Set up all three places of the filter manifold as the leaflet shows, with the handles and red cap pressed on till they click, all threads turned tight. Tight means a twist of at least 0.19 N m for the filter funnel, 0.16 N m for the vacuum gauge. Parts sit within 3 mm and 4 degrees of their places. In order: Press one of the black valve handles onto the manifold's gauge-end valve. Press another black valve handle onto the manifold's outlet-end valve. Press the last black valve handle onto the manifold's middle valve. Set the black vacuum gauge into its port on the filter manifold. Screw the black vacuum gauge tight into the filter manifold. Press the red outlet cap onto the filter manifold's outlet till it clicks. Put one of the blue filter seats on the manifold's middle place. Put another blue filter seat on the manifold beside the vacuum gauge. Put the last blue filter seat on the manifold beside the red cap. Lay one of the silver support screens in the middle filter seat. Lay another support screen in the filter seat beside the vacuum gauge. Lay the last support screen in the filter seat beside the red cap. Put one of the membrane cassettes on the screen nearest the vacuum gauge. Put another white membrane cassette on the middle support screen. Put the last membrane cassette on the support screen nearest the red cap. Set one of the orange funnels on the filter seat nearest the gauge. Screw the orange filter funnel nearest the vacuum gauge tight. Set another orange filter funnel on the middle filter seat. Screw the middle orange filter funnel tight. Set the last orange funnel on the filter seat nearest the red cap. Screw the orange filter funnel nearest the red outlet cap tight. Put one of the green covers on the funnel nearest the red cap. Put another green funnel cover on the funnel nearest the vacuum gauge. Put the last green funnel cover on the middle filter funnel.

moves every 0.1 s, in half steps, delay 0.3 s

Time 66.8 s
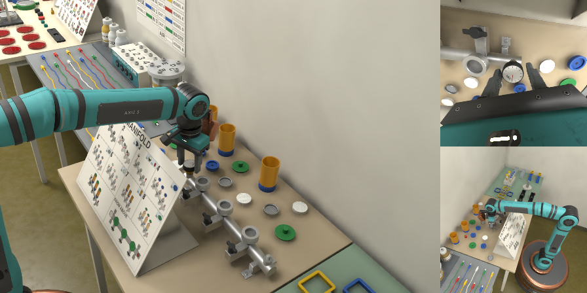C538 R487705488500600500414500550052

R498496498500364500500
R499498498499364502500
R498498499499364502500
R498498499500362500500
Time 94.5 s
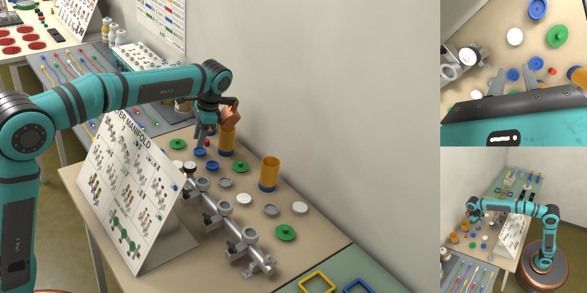C538 R493700514482598491457501590035

R506510536493372504500
R506510536493372504500
R507508536493370503500
R508508535492370499500
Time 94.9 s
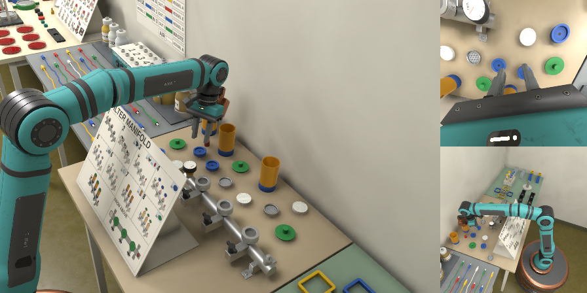C538 R495702520490597478410501544035

R507510538494370498500
R506510538496370497500
R507510540497370497500
R508512542499370497500
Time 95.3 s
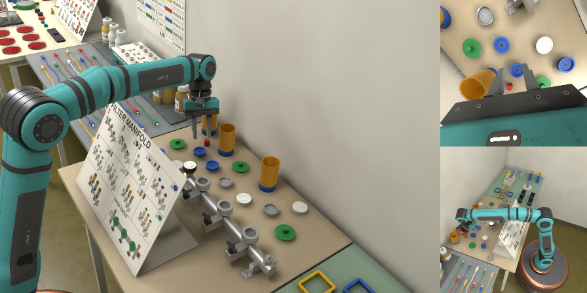C538 R496704526509596472405500470035

R509516545500372500500
R510520547500372500500
R510524548500378500500
R508530545502388500500
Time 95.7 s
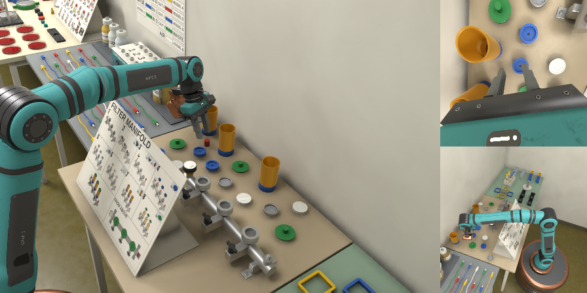C538 R498707534528595488460500408035

R508534540502412500500
R505534527502440498500
R502528515501468498500
hold
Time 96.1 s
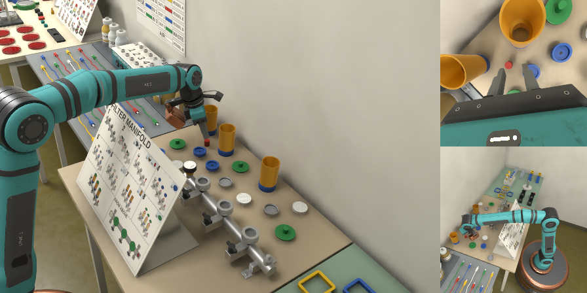C538 R500711541530595506520500402035

R498504499500496500500
hold
hold
hold
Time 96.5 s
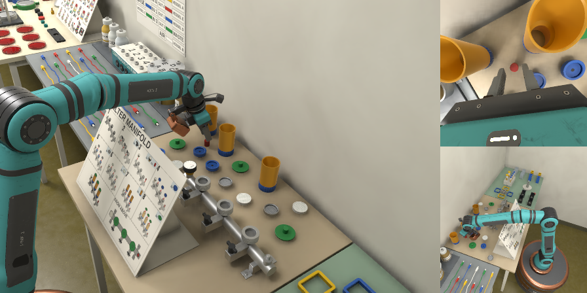C538 R500716544529595512539500408035

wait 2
R500512500
R500526500
R500536500
R498536499
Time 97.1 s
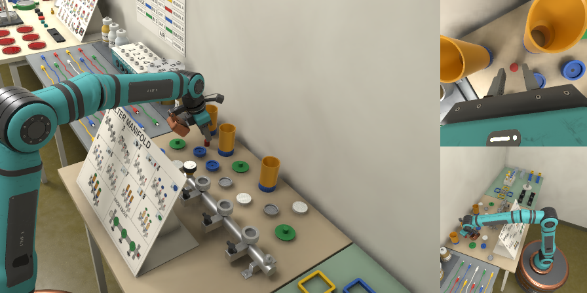C538 R500716544528595512539500408035

R498526499
R498516499
hold
hold
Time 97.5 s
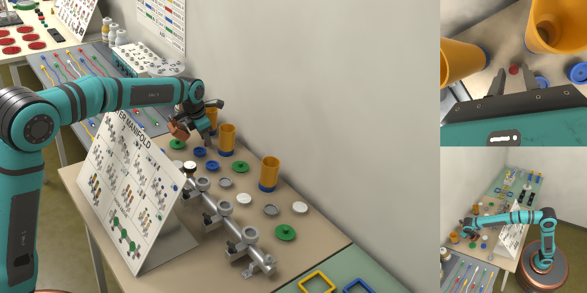C538 R501722544528595512539500408035

R498498499500498500476
hold
hold
hold
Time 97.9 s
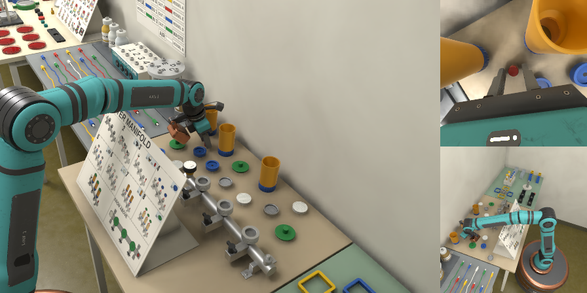C538 R501724544528595512539500408035

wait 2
R499484497500502500490
R499468493500504500500
R500444470500514500500
R503428441500526500500
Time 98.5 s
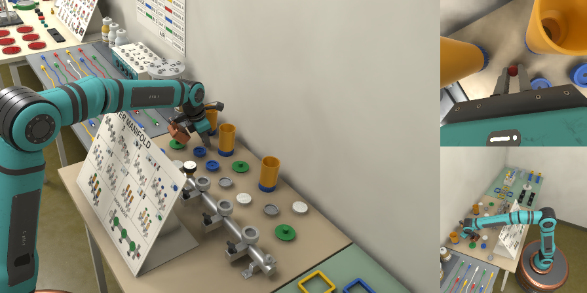C538 R501724544528595512540500408019

R509426400501550498500
R516436370501572498500
R520450348498592499500
R524462338498606500500
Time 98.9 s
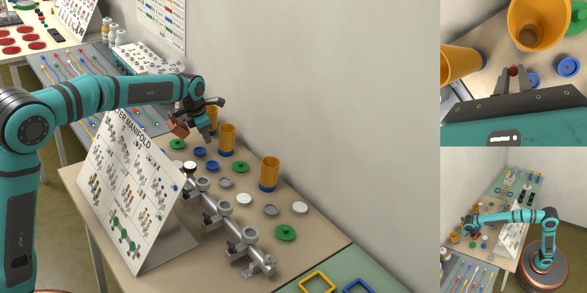C538 R501715538529595509530500405019

R528468334498618500500
R530470334498626500500
R532470336498630501500
R534472339497632499500
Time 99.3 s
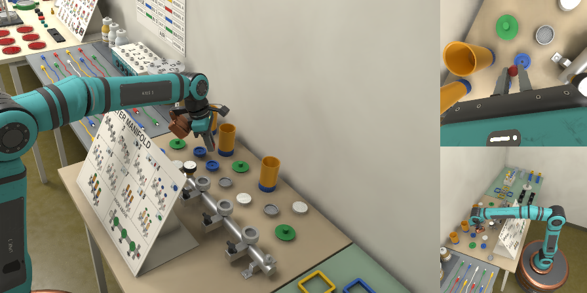C538 R505707513530595494477501403019

R537474341497634500500
R538474345497634500500
R540474347498634499500
R543472346498634499500
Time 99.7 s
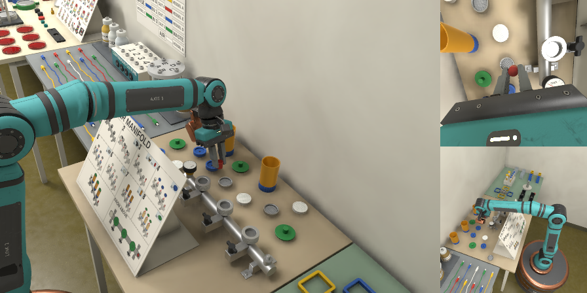C538 R511703486517595475417500445019

R548472346498632500500
R552472344498632500500
R556474342498628501500
R557474340498624501500
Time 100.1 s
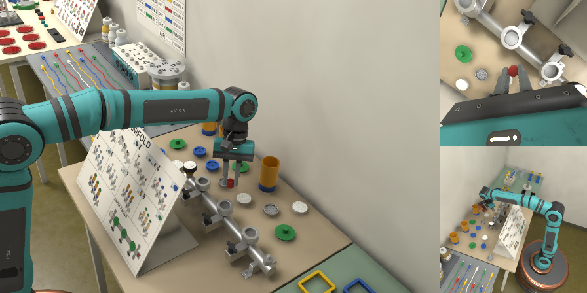C538 R519698457491595471404500530019

R560478340498616501500
R562484343500606500500
R559504360500586500500
R550524384498566499500
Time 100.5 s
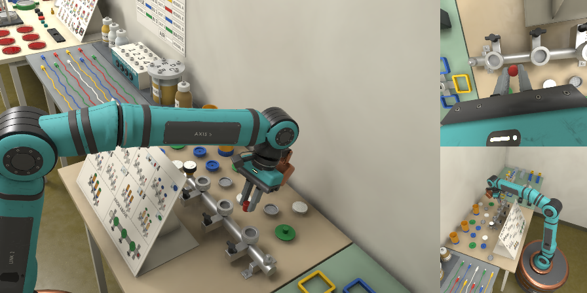C538 R529694431473595485449500586019

R533536424498542500500
R519536458498522500500
R506524482
hold
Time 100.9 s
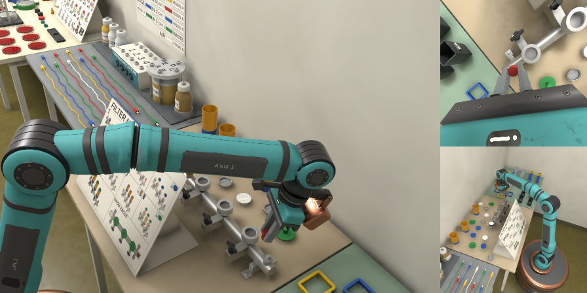C538 R538696411469595497488500599019

hold
hold
hold
hold
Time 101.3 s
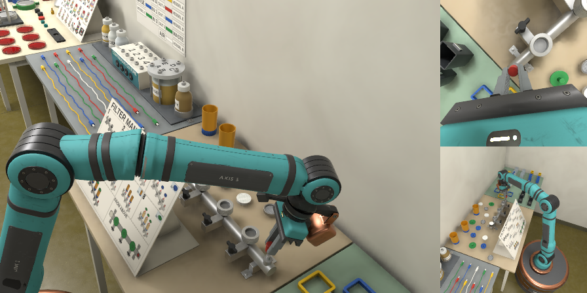C538 R539700408469595498495500600019

hold
R500504500
R500512500
R500518500
R498520500
R498518498
R498516498
